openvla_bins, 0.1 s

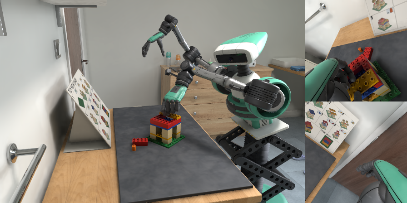R 9 -280 1441, 0 94 33, -98 6 -17, 96, tips 15 -12 123, 21 106 124, 4 106 125, -13 107 122, -28 104 102. L 78 61 1056, 0 95 32, 67 -24 70, 12, tips 17 -28 106, 17 -66 107, 6 -43 74, -10 -40 66, -21 -39 60. Base. Camera 513, -1 -95 -32

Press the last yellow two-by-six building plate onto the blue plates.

128 128 128 128 128 128 255 128 128 128 128 128 128 128 128 128 128 128 128 128 128 128 128 134 130 131 128 126 32 128 128 128 128 128 128 128 128 128 128 128 128 128 128 128 128 128 128
